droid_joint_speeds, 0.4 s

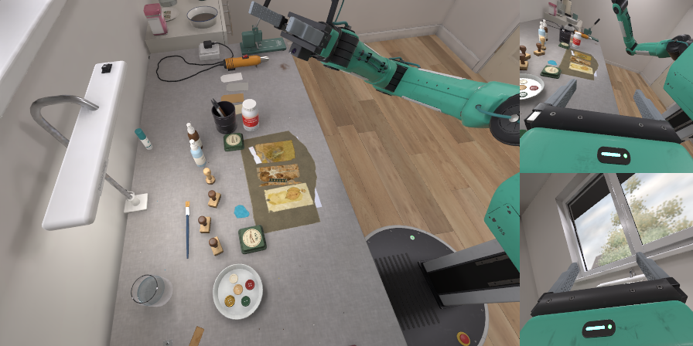R joints 16 65 10 118 2 -7 -97, 590 -442 494, 80 26 54, 39 -91 -15, 110. L joints 38 34 -27 103 120 -76 136, 528 88 205, -22 -96 -18, -96 18 21, 110. Torso joints 521. Camera 681 -1 706, -6 -52 -85, -99 16 -3

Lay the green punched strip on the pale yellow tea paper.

[0.26, -0.01, -0.57, -0.39, -1.27, 1.16, 0.57, 0.00, 0.00, 0.00, 0.00, 0.00, 0.00, 0.00, 0.00, 0.00, 0.000]
